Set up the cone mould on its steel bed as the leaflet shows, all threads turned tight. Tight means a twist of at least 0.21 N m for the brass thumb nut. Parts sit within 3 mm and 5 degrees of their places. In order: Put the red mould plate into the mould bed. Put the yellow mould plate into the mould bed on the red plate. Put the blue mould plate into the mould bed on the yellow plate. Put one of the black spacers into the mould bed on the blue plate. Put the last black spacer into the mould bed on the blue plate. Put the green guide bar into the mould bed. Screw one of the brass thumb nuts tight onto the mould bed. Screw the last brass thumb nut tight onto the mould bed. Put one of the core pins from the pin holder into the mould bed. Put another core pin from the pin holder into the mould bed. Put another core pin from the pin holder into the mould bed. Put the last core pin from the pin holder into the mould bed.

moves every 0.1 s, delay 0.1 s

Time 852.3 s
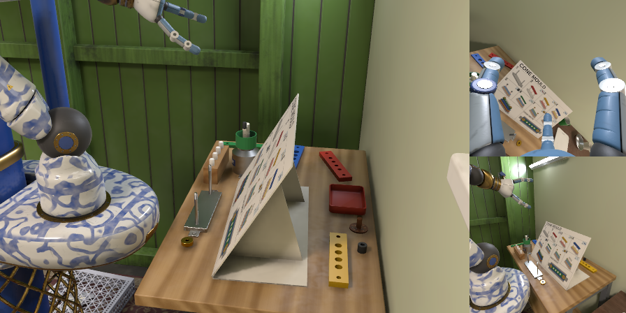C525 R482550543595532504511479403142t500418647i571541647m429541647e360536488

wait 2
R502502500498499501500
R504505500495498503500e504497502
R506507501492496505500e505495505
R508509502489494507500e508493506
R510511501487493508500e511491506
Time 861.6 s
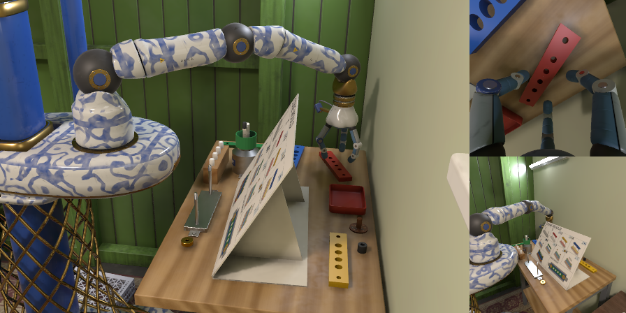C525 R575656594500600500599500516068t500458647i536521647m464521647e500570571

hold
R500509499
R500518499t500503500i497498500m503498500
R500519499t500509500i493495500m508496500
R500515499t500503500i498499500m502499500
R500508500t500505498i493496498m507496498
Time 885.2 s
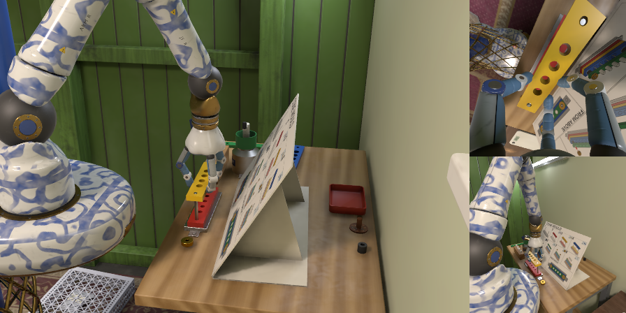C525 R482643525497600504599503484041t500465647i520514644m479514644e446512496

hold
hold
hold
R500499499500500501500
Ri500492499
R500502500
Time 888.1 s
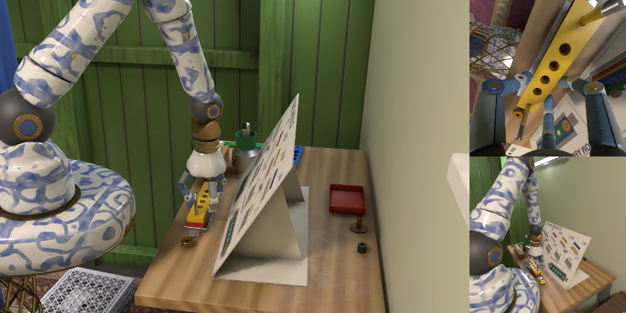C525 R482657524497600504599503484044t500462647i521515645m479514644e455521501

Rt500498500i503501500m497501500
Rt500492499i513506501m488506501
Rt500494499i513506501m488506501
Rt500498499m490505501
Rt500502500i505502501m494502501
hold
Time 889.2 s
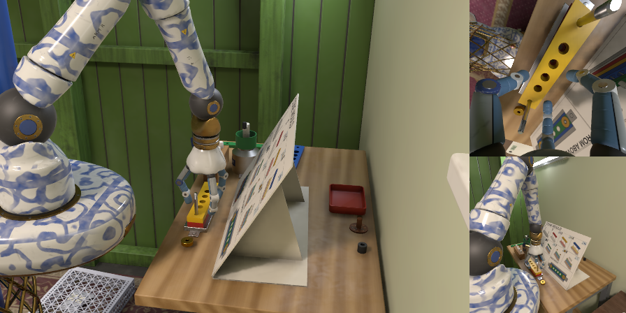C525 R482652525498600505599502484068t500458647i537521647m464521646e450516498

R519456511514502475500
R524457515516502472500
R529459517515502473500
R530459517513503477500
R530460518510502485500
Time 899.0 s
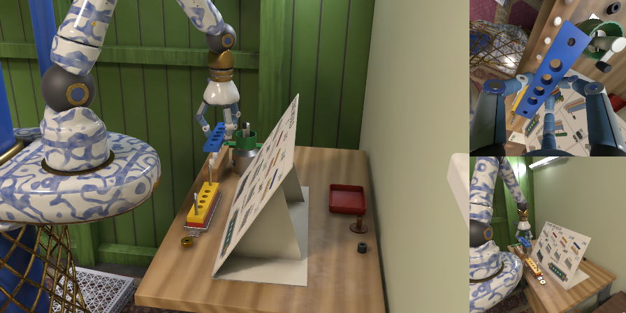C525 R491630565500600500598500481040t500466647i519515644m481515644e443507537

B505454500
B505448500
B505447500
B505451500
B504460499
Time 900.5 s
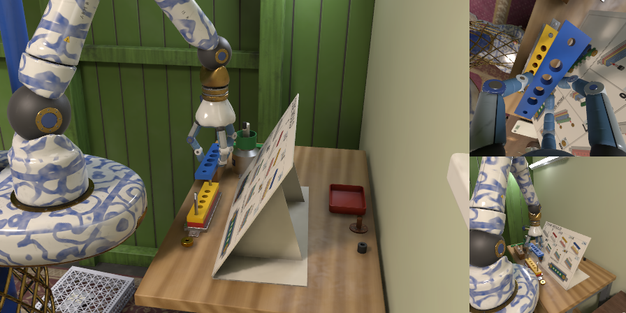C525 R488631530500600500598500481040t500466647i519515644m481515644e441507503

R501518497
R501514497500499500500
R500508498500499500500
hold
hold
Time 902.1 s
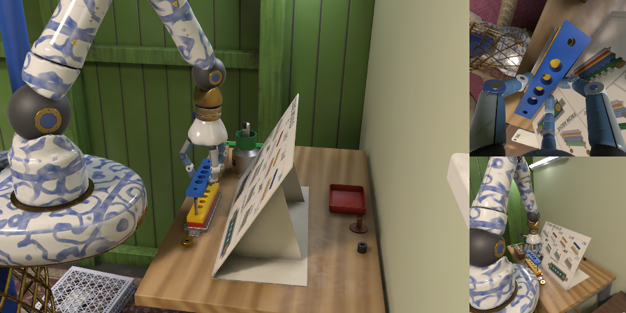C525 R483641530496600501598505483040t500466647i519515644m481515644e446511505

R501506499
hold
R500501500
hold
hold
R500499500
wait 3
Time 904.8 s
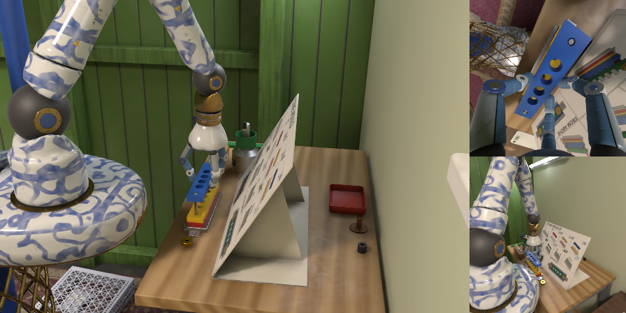C525 R483644530496600502598505483039t500466647i519515644m481515644e448512506

R500503500
R500502500i497494499m503494499
hold
hold
hold
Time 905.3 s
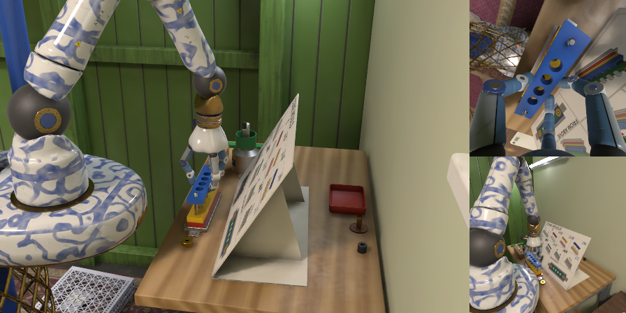C525 R483645530495600501598505483040t500466647i519515645m481515645e449513507

R500506500t500509497i498495498m501495498
R500513500i499496499m501496499
R500517500t500508498i500496499m500496499
R500516500t500509498i499495499m501495499
R500513500t500511497i497494498m503494498
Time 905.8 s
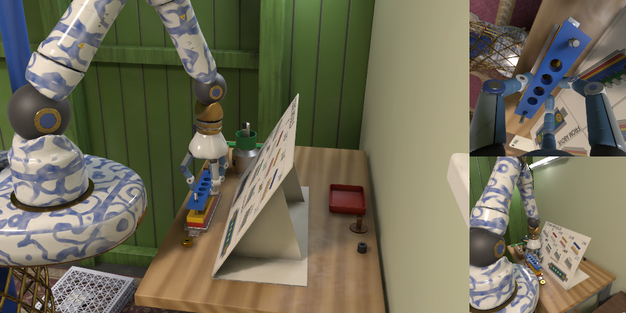C525 R483651530495600501598505483040t500466647i520515645m480515644e453516509

R500509500
hold
hold
hold
R500500500t500505498i499497499m501497499
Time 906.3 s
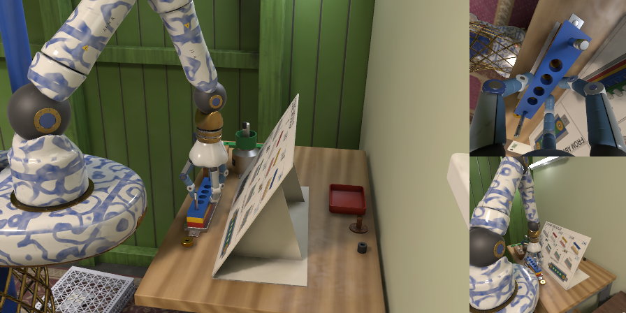C525 R483654530496600502598505483040t500465647i519515644m480515644e455518510

Rt500499500i499500500m500499500
R500499500i501500500m499500500
Rt500499500i502501500m498501500
Rt500499500i503501500m498501500
Rt500498500i503501500m497502500
Rt500492499i512505501m489505501
Rt500493500i513505502m488504502
Rt500497500m489503502
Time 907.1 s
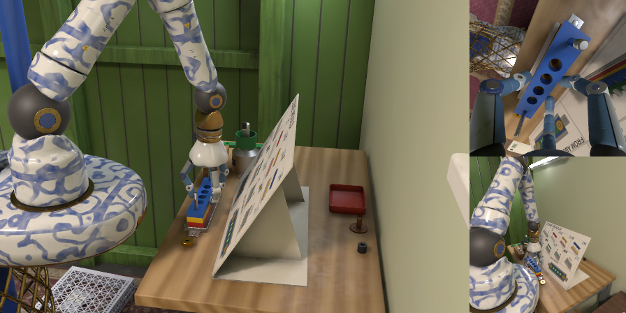C525 R483654530495600502598505483050t500460647i524518645m476518645e455518510

Rt500501500i506501501
Rm496501500
Ri502500500
R500494499
R500484499m499500500
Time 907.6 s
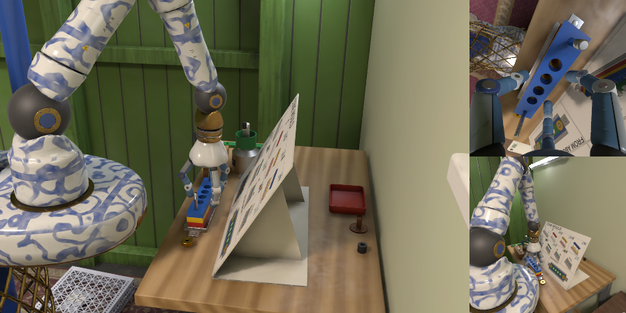C525 R483654530495600502598505483067t500458647i535521646m464521646e455518510

R504472498502500497500t500505500i495497500m504497500
R511461495505500491500t500511500i490494500m509494500
R518455491507500486500t500512500i490494500m510494500
R523454488507500485500t500512500i490494500m510494500
R528455487507500484500t500502500i498498500m502499500
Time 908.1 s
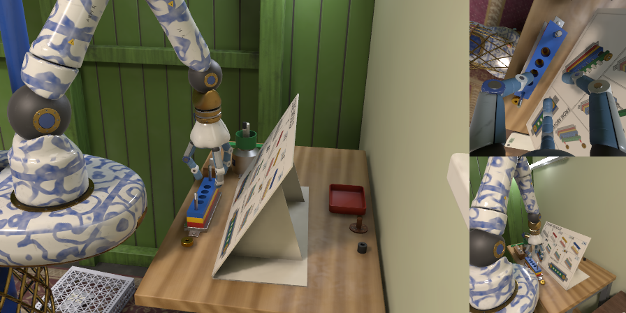C525 R489635528510599510598492483047t500469647i527516646m472516646e439505497

R530456487506500484500t500506498i492495497m507496498
R530457487505500484500t500503500i498498500m503499500
R531457487503501484500t500503499i497498499m503498499
R531457486502501486500t500506498i493496497m507496497
R531458486501500489500t500499501i501501501m499500501
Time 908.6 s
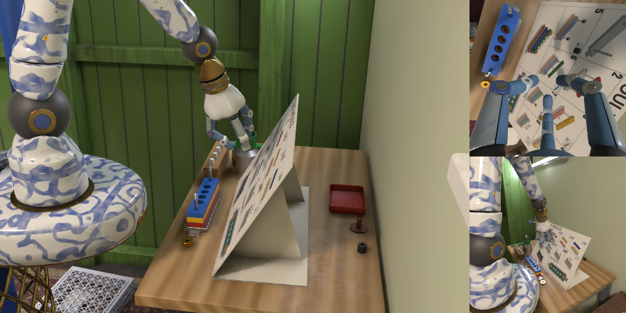C525 R506611521538591519592466481033t500475646i521512645m478512645e425499487

R533459486499500494500t500503500i497498500m503498500
R536461486497501500500t500497501i504502502m497502502
R541467486495500506500t500499501
R547478484494500512500t500498501i503502501
R552491483494500516500
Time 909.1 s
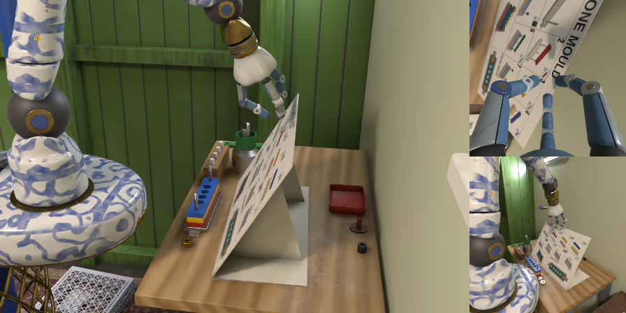C525 R526591514539591515592464482033t500475646i521512646m479512646e432501487

R554505483495500519500
R548519484496500515500
R541532484
R531540485499501498500
R524546485499501491500
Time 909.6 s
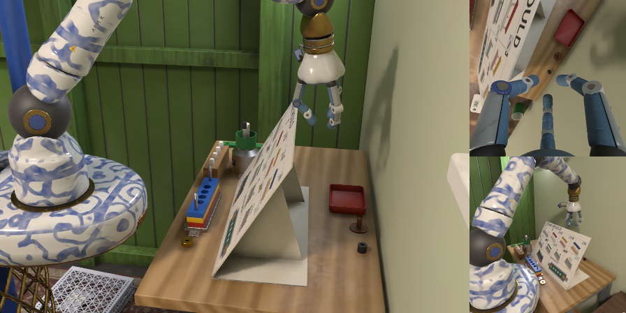C525 R550600505516598508598485484034t500475647i522512646m478513646e463518490

R519551486499501488500
R516551487499501488500
R515552487498501491500
R515552487498501495500
R515552487498501499500
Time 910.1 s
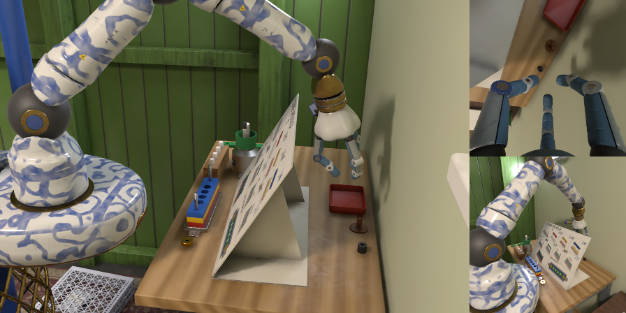C525 R561627497531595505594470483034t500475647i522512646m478513646e472527489

R515552487498501502500
R515548489497500507500
R514541490497500514500
R510531492498501516500
R506519495498501513500
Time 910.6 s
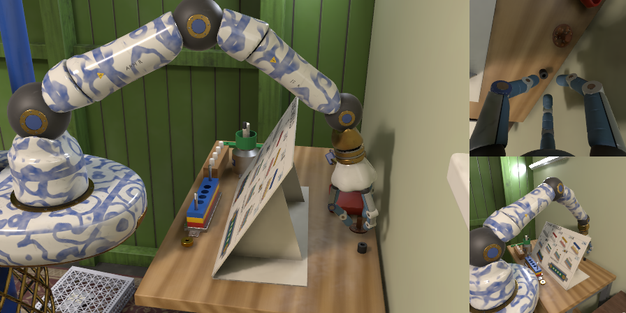C525 R568652491516599500597484483034t500475647i522512646m478513646e488552488

R503508498499500507500
hold
hold
hold
R500500501
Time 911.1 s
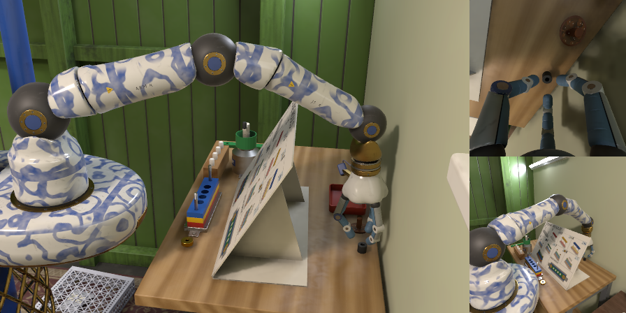C525 R569655490507600499598493483034t500475647i522512646m478513646e490559488

hold
hold
hold
R500508499
R500517499t500503500i498499500m501499500
R501519499t500505500i496498500m503498500
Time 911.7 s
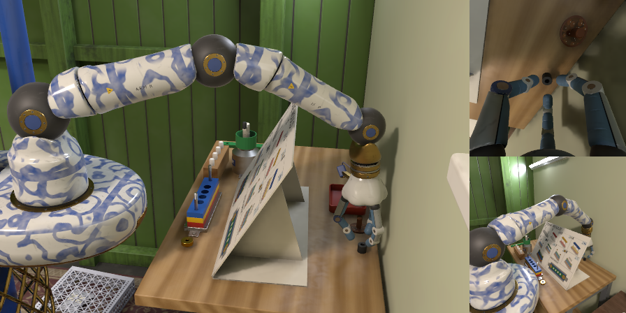C525 R569659490507600499598493483033t500476647i521512646m478513646e490562488

R500514499t500505500
R500507499500500500500t500505500i496498500m503498500
R500503500t500505500i496498500m503498500
Rt500505500i496498500m503498500
Rt500505500i496498500m504498500
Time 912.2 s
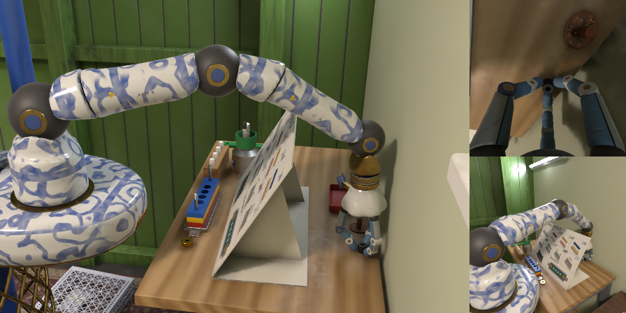C525 R569663489507600499598493483021t500483647i516509646m482510646e491565488

Rt500505500i496498500
Rt500501500i500499500m500501500
Rt500504497i495496497m505497497
Rt500508496i490493494m511494495
Rt500511494i486492492m513492493
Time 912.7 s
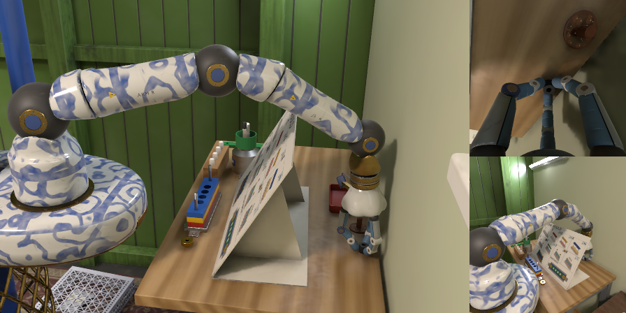C525 R569663490507600499598493483015t500487646i514508646m485509646e491565488

Rt500510495
R499498500
R499489500
R498477501
R493465502
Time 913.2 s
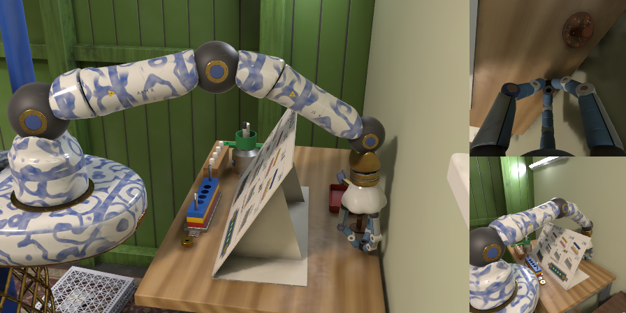C525 R569658490507600499598493483014t500487646i513508646m485508646e490561488

R488455503
R484449504500500501500
R482447505500500502500
R481447506500500503500
R480447506501499503500
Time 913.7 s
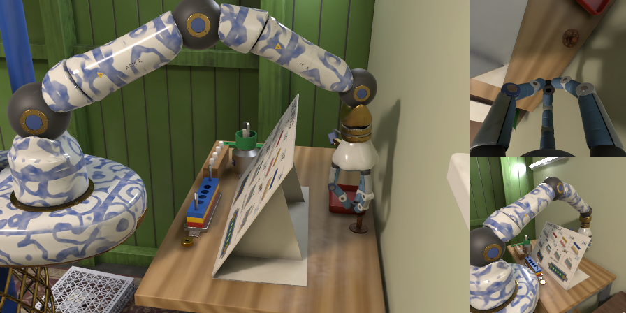C525 R560632492506600499598494483014t500487646i513508646m485508646e481539489

R480447506
R480448506500500503500
R479449506500500503500
R476449506
R471452507
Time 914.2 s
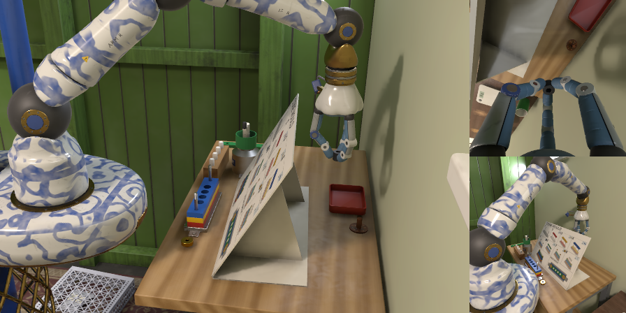C525 R549604495503600500599497484014t500487646i513508646m485508646e468522489

R466457508500500502500
R459468510
R453481511500499501500
R450500511500499500500
R450517510500500500500
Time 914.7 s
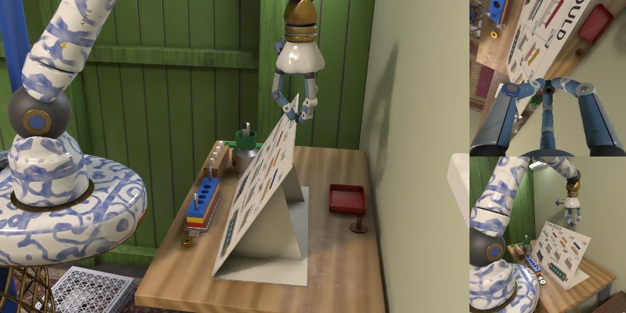C525 R526591500503600500599497485014t500487646i513508646m485508646e447507489

R455529510500500500500
R458535510
R460537509500500500500
R461538508
R461539508500500499500
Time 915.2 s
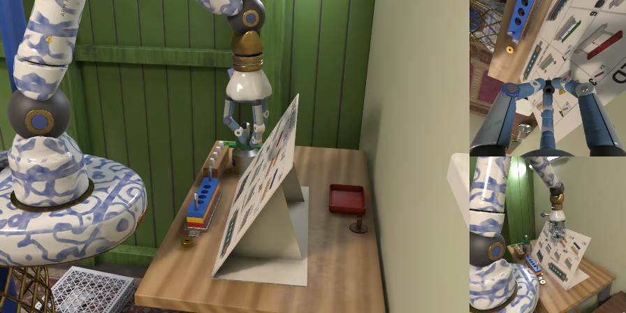C525 R503610504504600499599496485014t500487646i513508646m485508646e435502488

R462539509
R462539508499500500500
R463539508499500500500
R467535507500500499500
R472528506
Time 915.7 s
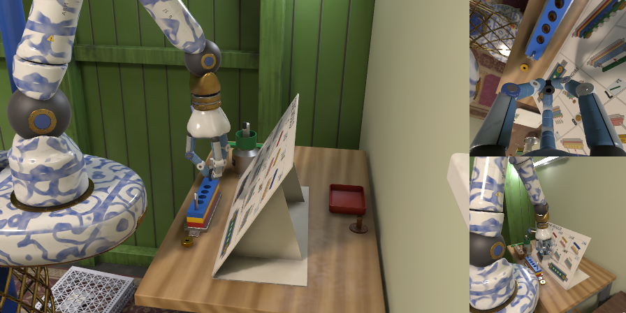C525 R484630509506600498599494485014t500487646i513508646m485508646e434502492

R480519504
R489511503
R496504501
hold
R500500500
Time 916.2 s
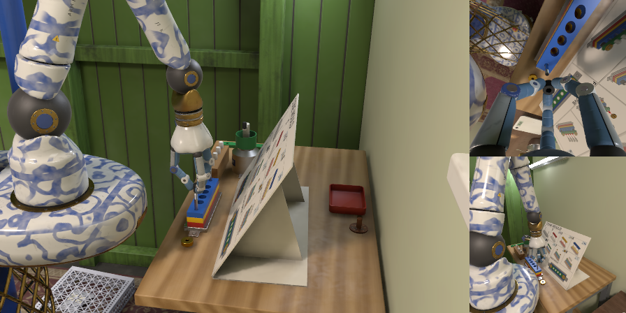C525 R478636510506600499599494485014t500487646i513508646m485508646e436503494

R500500500
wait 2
R500500501
R499501503
R498502504
R498502503500500501500
R499501503
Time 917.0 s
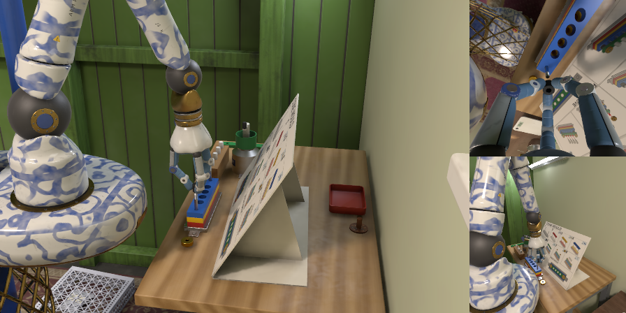C525 R477637511506600499599494485014t500487646i513508646m485508646e436503495

R499501504
R498502504500500501500
R498502503
R499503502501500501500
R500504501
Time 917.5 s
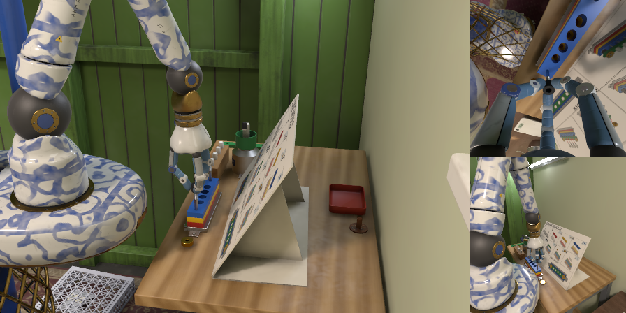C525 R476638513504600499599496485014t500487646i513508646m485508646e438504496

R500505500
R500505500
R500505500
R500505500
R500506500
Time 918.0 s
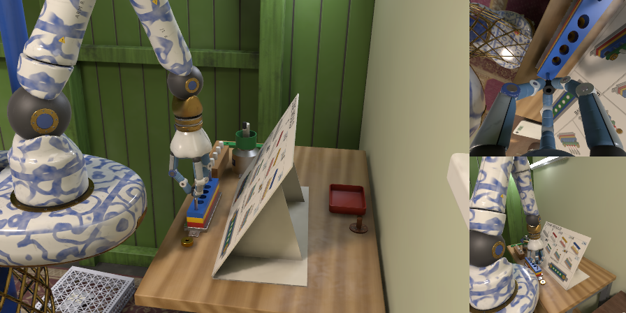C525 R476641513504600499599496485014t500487646i513508646m485508646e440505497

R500506500
R500505500
R500505500
R500505500
R500506500
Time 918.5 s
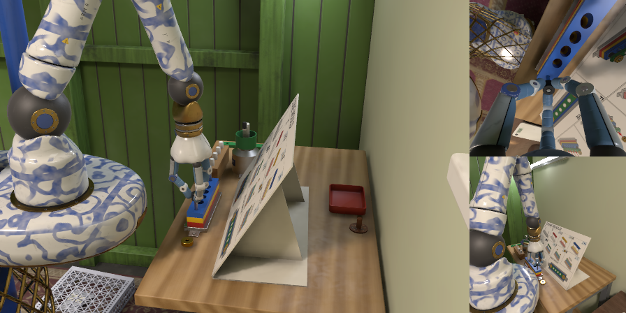C525 R476644513504600499599496485014t500487646i513508646m485508646e443507498

R500506500m513494493
R500505500
R500505500
R500505500
R500505500
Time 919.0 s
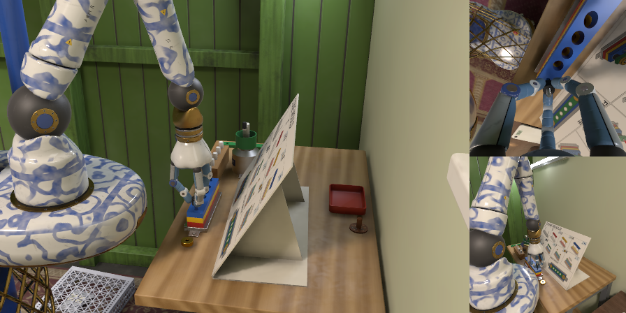C525 R476647513504600499599496485014t500487646i513508646m485509646e446509500

R500505500
R500506500
R500506500
R500504500
hold
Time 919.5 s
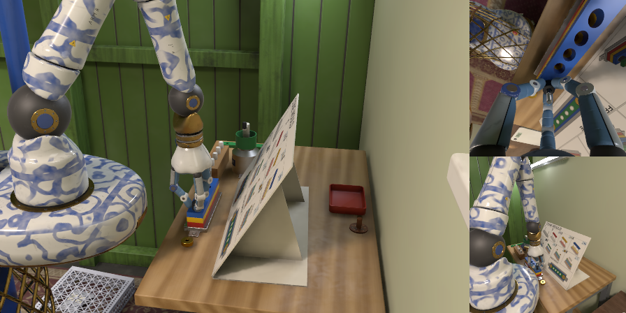C525 R476650513504600499599496485014t500487646i513508646m485509646e448510501

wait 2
Rt500505498i494496497m506496497
Rt500501500i499500500m501500500
Rt500499500i501500500m499500500
Rt500498500i501501500m499501500
Rt500498499i502501499m499501499
Rt500497500i502501500m498501500
